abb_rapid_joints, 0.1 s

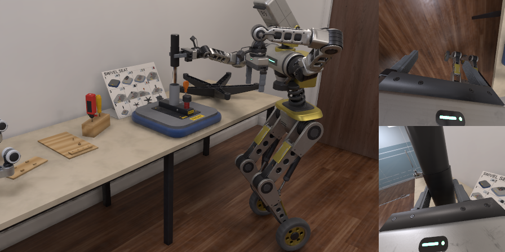R joints 1 67 8 118 -140 22 32, 536 -363 1058, 98 20 -1, 20 -98 0, 51. L joints -13 127 24 95 126 -93 18, 388 382 1086, 0 0 -100, 0 -100 0, 110. Torso joints 337. Base. Camera 1098 1784 1528, -27 -88 -38, -96 29 2
T_ROB_R: MoveAbsJ [0.7,67.1,8.2,117.7,-140.2,21.7,31.5], vmax, fine, tool0;
T_ROB_R: g_MoveTo 51.3;
T_ROB_L: MoveAbsJ [-13.1,126.8,23.8,94.9,126.2,-93.3,18.1], vmax, fine, tool0;
T_ROB_L: g_MoveTo 110.0;
Set_torso [336.8];
Set_base [0.0,0.0,0.0];

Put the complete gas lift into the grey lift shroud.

T_ROB_R: MoveAbsJ [-1.0,64.0,7.7,117.2,-142.3,20.0,29.8], vmax, fine, tool0;
T_ROB_R: g_MoveTo 41.3;
T_ROB_L: MoveAbsJ [-12.9,126.6,23.7,95.0,126.1,-93.3,18.1], vmax, fine, tool0;
Set_base [0.1,0.0,0.0];
